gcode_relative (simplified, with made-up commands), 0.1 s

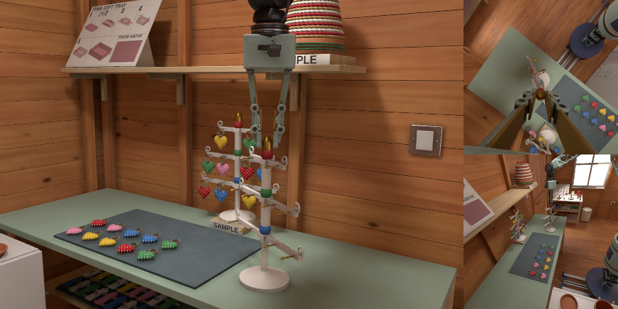R 802 -216 373, 0 0 -100, -51 86 0, 25. Base. Camera -80 -737 510, 80 57 -17, 58 -81 1

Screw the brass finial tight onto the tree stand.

G91 G1 X0.0 Y0.0 Z0.0 A0.0 B0.0 C-8.9 S17.2
